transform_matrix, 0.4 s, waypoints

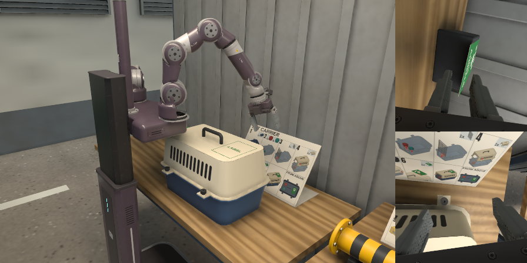R 409 -403 351, 25 -22 -94, 28 -92 29, 94. L 422 510 79, 96 0 -26, 26 2 96, 30. Base. Camera -601 -1227 780, 57 75 -33, 80 -61 0
right matrix: 0.929 0.275 0.248 0.409 0.331 -0.917 -0.221 -0.403 0.167 0.288 -0.943 0.351; gripper: 0.094
left matrix: -0.008 0.265 0.964 0.422 1.000 0.015 0.004 0.510 -0.014 0.964 -0.265 0.079; gripper: 0.030
base: 0.000 0.000 0.000

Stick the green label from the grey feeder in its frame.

right matrix: 0.929 0.275 0.249 0.409 0.331 -0.918 -0.220 -0.403 0.168 0.287 -0.943 0.351
left matrix: -0.008 0.265 0.964 0.450 1.000 0.015 0.004 0.512 -0.013 0.964 -0.265 0.079
